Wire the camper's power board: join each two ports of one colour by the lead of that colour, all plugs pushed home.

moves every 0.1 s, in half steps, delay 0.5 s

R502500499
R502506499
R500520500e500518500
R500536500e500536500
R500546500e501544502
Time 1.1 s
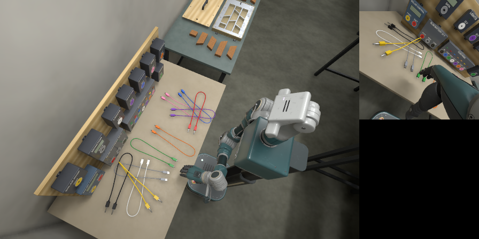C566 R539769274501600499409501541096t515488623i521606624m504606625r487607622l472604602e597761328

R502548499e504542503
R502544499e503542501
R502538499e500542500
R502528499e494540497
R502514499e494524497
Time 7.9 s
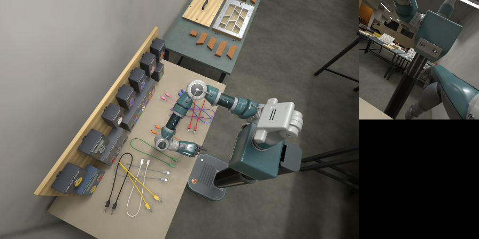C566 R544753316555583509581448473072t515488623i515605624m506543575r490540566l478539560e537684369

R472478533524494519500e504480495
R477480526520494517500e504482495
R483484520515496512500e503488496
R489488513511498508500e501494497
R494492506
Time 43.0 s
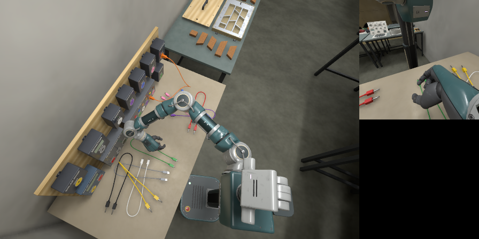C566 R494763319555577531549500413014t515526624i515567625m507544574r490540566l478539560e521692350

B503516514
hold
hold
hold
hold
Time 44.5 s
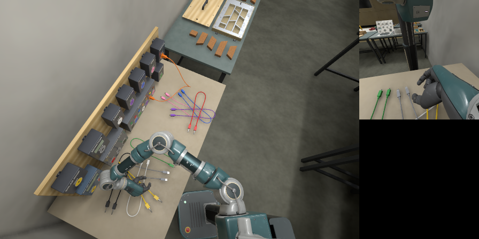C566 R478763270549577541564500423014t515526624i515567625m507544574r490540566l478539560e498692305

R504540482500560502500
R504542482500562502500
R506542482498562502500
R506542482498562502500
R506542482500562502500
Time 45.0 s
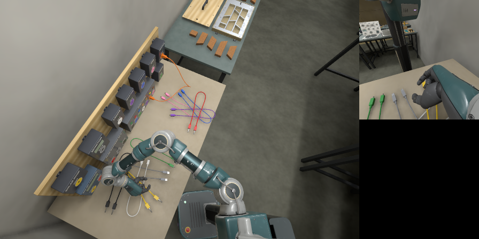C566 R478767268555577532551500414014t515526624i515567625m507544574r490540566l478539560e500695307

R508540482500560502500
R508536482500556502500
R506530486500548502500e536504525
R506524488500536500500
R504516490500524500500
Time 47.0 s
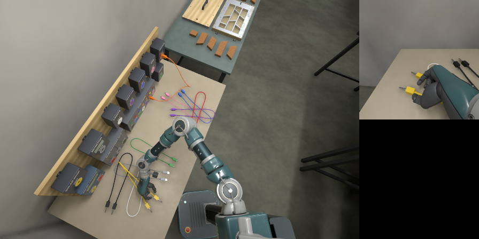C566 R486793253551578463440500420014t515526624i515567625m507544574r490540566l478539560e524704328

R504504498
hold
hold
R502500498
R504498498
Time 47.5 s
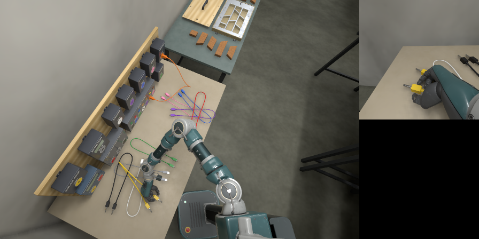C566 R490799250551578463440500420014t515527624i515567625m507544574r490540566l478539560e523707327

hold
Rt499499500
Rt499499500
hold
Rt499502500i500499500
Rt500504500i500497500
R500498498t500505500
Rt500504500i500497500
R502498498t500504500i500496500
Rt500504500
Rt499504500i500496500
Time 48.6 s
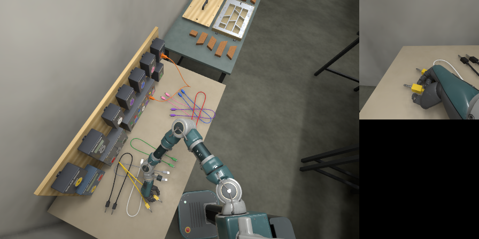C566 R490799250551578463440500420014t515527624i515567625m507544574r490540566l478539560e524707327

R502498498t500507498i501493498
Rt502522491i504478491m500500497r500500497l501501498
Rt505535481i507466481
Rt505539478i507463478m500500497r500500497l501501497
Ri507462478m500500497r500500497
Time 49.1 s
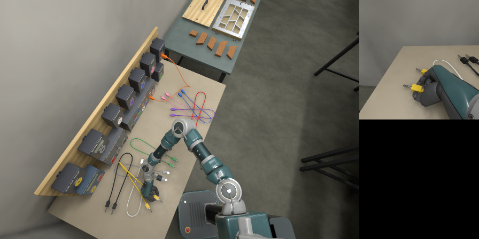C566 R490799250551578463440500420006t515532624i515563625m507544574r490540566l478539560e524707327

Rt506538479m500500497r500500497l500500498
Rm500500497r500500497l500500498
Rt506537480m500500497r500500497l500500498
hold
Rm500500497r500501497l500501498
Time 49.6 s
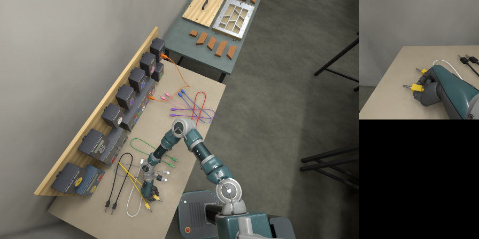C566 R490799250551578463440500420001t515535623i516560625m507544571r490540564l479540557e524707327

hold
Rm500500497l500501498
hold
R502496498t507537480m500501498r500501499l500501498
R502484498
R500468500500498500500
R496442502500484500500r499502499
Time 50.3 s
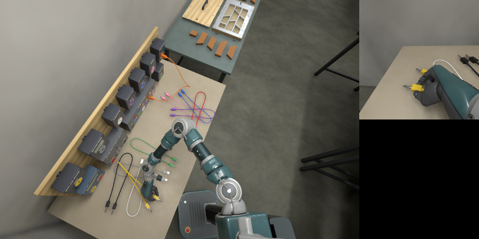C566 R490799250551578463440500420001t515536623i516561625m507544566r490540558l478541553e524707327

R488422502500466502500
R482418504500448502500
R478422506502436500500
R474428508502432500500
R476432508502430500500
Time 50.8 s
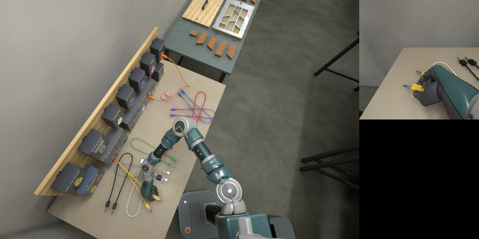C566 R490794250552578464442500419002t515536623i516561625m507545563r490542556l478542551e525706328

R478432508500428500500e433474443
R480432508500428502500e435472437
R480432508500430502500e445468439
R482434508500430500500
R482434508500428500500
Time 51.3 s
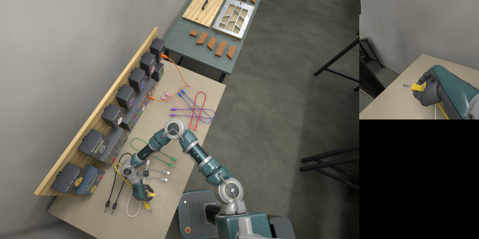C566 R484774254561579494491500400002t516536623i516561625m507545563r490543556l478542550e514698321

R484434508500428500500
R484434510500428500500
R484434510500430500500e479454452
R484434510500430502500e485430448
R484432510500430502500e495408444
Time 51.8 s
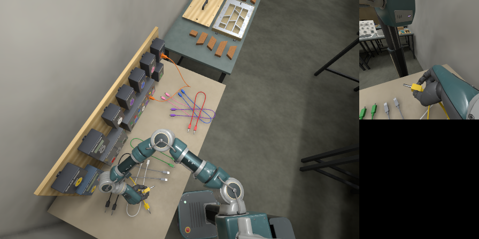C566 R477756258551580532554500416002t516536623i516561625m507545563r490543556l478542550e499690306

R486432512500430500500e505402446
R486434514500430500500e517410458
R486434516500430500500e524422474
R486434518500430500500e532434491
R484434518498430500500e538438501
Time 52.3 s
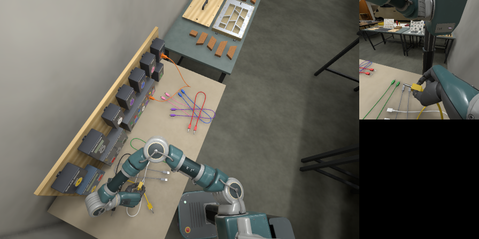C566 R470738263519581556594500467002t517536624i516561625m507545563r490543556l478542550e493677293

R484434516498430498500e544446513
R484434516500430498500e547458529
R484434518500430500500e551470545
R482428522500432502500e559474555
R481422528504434502500e567480561
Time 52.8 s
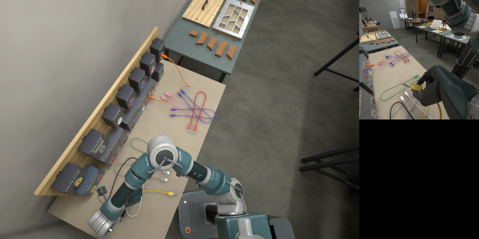C566 R465722267485581557597500525002t517536624i516561625m507545563r490543556l478542550e499654285

R481408534506442508500e573486563
R481396540508454516500e571500567
R483388546510470522500e563508559
R485386552512484526500e555506545
R485386552511492530500e545508537
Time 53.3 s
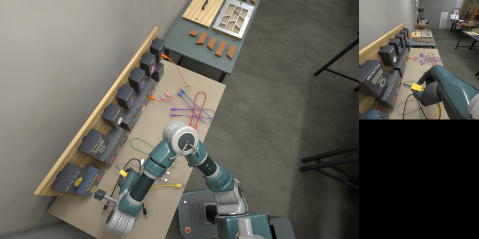C566 R457702273452582532556501583002t517536624i516561625m507545563r490543556l478542550e513642294

R487388552509496532500t504537480e529522539
R487388552509498532500e521528536
R487388554509498534500e513530530
R487390552509498534500e514524524
R489398548507498530500e506524522
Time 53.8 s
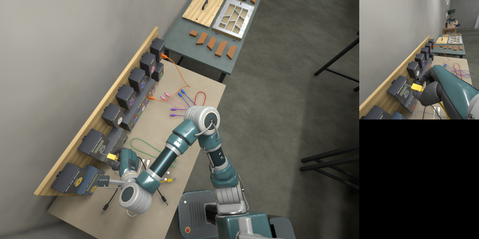C566 R451672285430569520527500596002t517536624i516561625m507545563r490543556l478542550e531641310

R497430530506496524500e504524520
R502466510504494518500
R504486498504494510500
hold
hold
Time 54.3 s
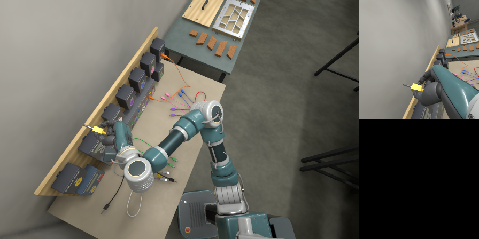C566 R446642300413543522525500597002t516536623i516561625m507545563r490543556l478542550e537647318

hold
hold
hold
hold
R506498496
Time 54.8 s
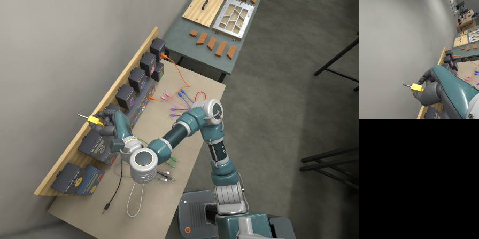C566 R445634303408533520521500598002t516536623i516561625m507545563r490543556l478542550e538650321

hold
hold
hold
hold
hold
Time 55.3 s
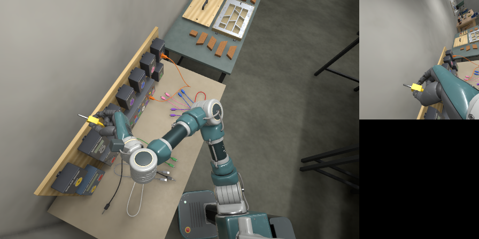C566 R445634303408533520521500598002t516536623i516561625m507545563r490543556l478542550e538650321

hold
hold
hold
hold
hold
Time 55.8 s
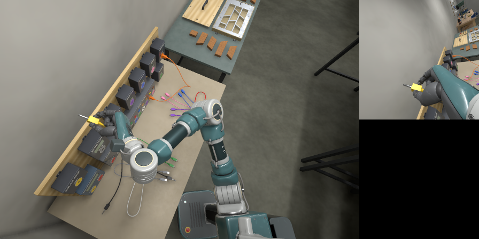C566 R445634303408533520521500598002t516536623i516561625m507545563r490543556l478542550e538650321

hold
hold
hold
hold
hold
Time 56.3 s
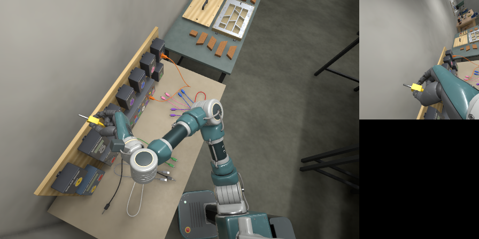C566 R445634303408533520521500598002t516536623i516561625m507545563r490543556l478542550e538650321

Rt503537480i508461477
hold
hold
hold
hold
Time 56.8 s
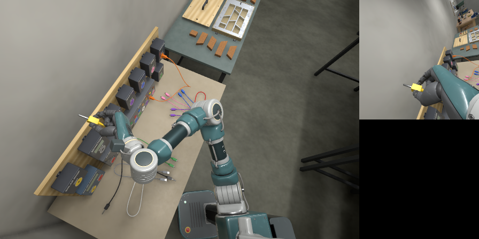C566 R445634303408533520521500598002t516536623i516561625m507545563r490543556l478542550e538650321

hold
Rt507536481
hold
hold
hold
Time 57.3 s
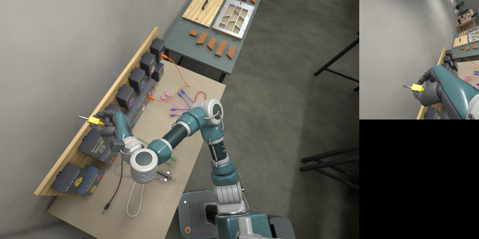C566 R445634303408533520521500598002t514536623i516561625m507545563r490543556l478542550e538650321

hold
hold
hold
hold
hold
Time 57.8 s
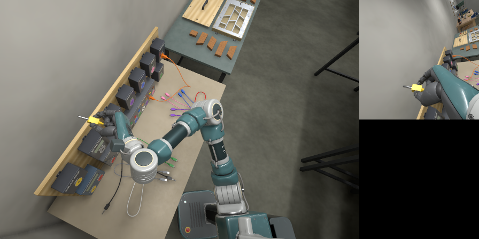C566 R445634303408533520521500598002t514536623i516561625m507545563r490543556l478542550e538650321

hold
hold
hold
hold
Rt508536481i508462477
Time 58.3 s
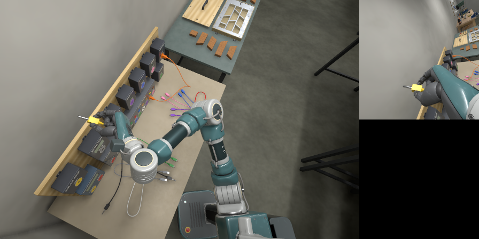C566 R445634303408533520521500598002t514536623i516561625m507545563r490543556l478542550e538650321

hold
hold
hold
hold
hold
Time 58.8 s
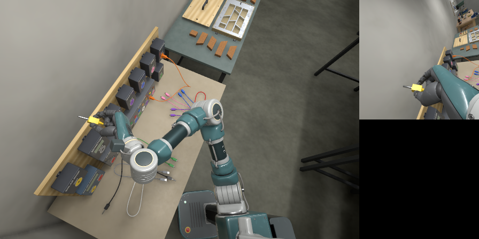C566 R445634303408533520521500598002t514536623i516561625m507545563r490543556l478542550e538650321

hold
hold
hold
hold
hold
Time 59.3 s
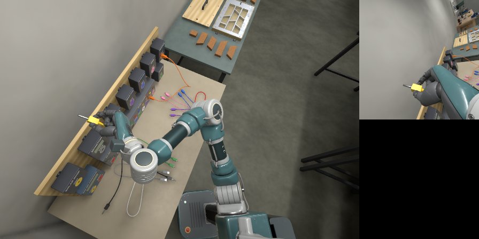C566 R445634303408533520521500598002t516536623i516560625m507545563r490543556l478542550e538650321

hold
hold
hold
hold
hold
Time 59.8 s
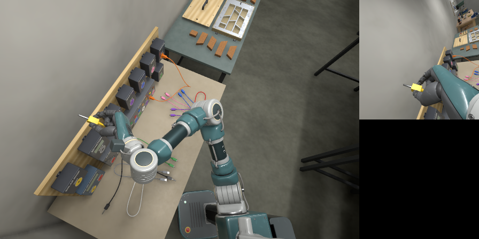C566 R445634303408533520521500598002t516536624i516560625m507545563r490543556l478542550e538650321

hold
hold
hold
hold
hold
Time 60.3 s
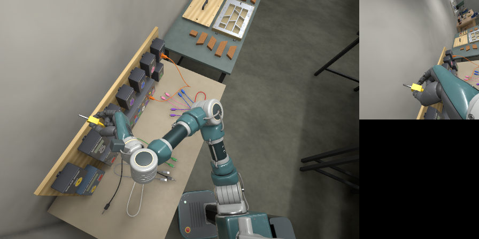C566 R445634303408533520521500598002t516536624i516560625m507545563r490543556l478542550e538650321

hold
hold
hold
hold
hold
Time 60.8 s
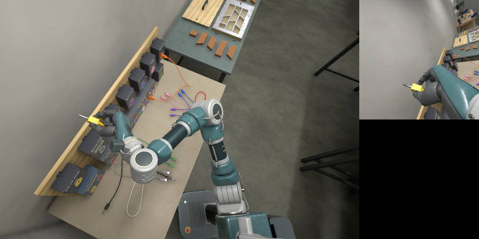C566 R445634303408533520521500598002t516536624i516560625m507545563r490543556l478542550e538650321

hold
hold
hold
hold
hold
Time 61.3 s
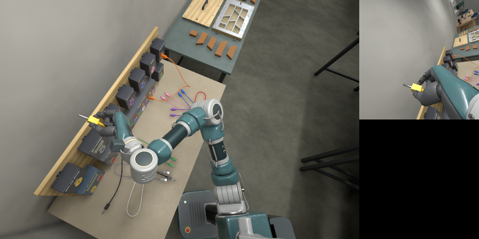C566 R445634303408533520521500598002t516536624i516560625m507545563r490543556l478542550e538650321

hold
hold
hold
hold
hold
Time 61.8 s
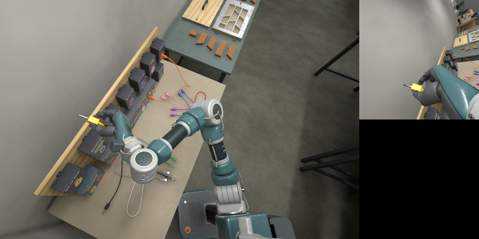C566 R445634303408533520521500598002t516536624i516560625m507545563r490543556l478542550e538650321

hold
hold
hold
hold
hold
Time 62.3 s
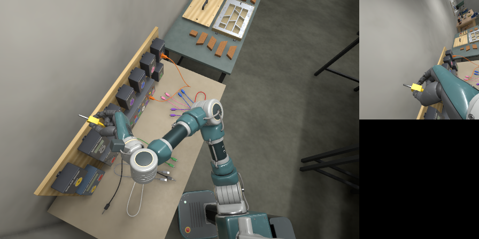C566 R445634303408533520521500598002t516536624i516560625m507545563r490543556l478542550e538650321

hold
Rt504537481i508462477
hold
hold
hold
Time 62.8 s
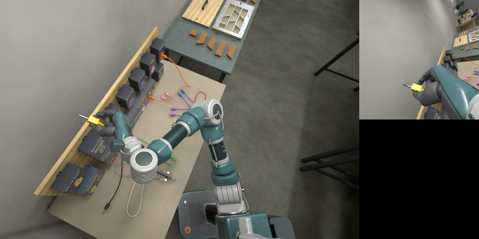C566 R445634303408533520521500598002t516536624i516560625m507545563r490543556l478542550e538650321

hold
hold
hold
hold
hold
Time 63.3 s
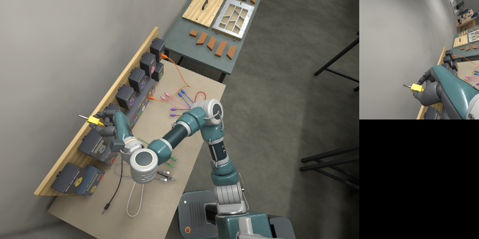C566 R445634303408533520521500598002t515535624i516560625m507545563r490543556l478542550e538650321

hold
hold
hold
hold
hold
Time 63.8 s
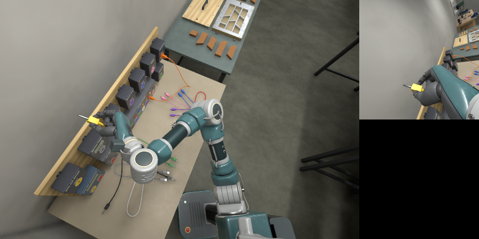C566 R445634303408533520521500598002t515535624i516560625m507545563r490543556l478542550e538650321

hold
hold
hold
hold
hold
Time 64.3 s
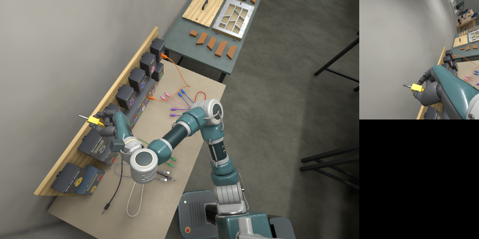C566 R445634303408533520521500598002t515535624i516560625m507545563r490543556l478542550e538650321

hold
hold
hold
hold
hold
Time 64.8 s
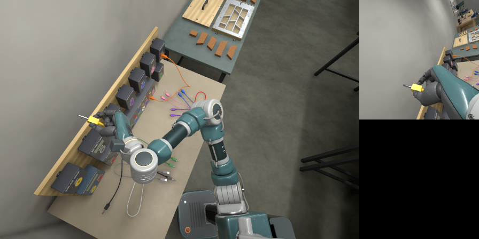C566 R445634303408533520521500598002t515535624i516560625m507545563r490543556l478542550e538650321

hold
hold
hold
hold
hold
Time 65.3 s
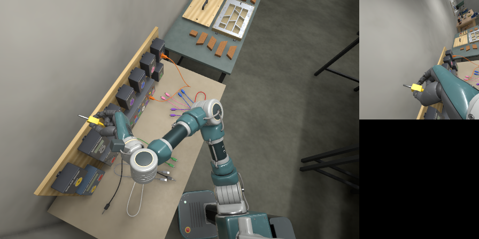C566 R445634303408533520521500598002t515535624i516560625m507545563r490543556l478542550e538650321

hold
hold
hold
hold
hold
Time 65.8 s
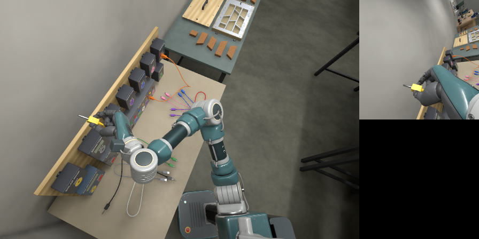C566 R445634303408533520521500598002t515535624i516560625m507545563r490543556l478542550e538650321

hold
hold
hold
R504498498
R510498506
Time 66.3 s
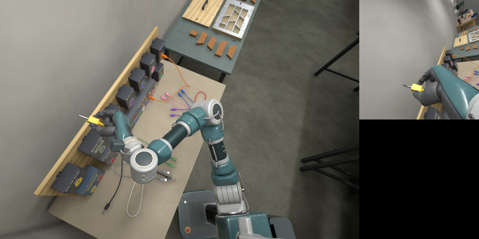C566 R445634303408533520521500598002t515535624i516560625m507545563r490543556l478542550e538650321

R518496518e508526520
R533492541e515544532
R545492559500498500500e529554541
R557488573500496502500e533572547
R563486581e529582545
R564486585500498502500e529580537
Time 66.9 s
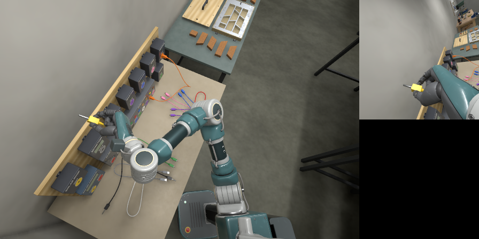C566 R446634304408533520521500598002t515535624i516560625m507545563r490543556l478542550e539651321

R562486585500498502500e529576531
R562492585502498500500t506537481e530570525
R559504581e532566521
R543532567500502498500e530566517
R521558544498504496500
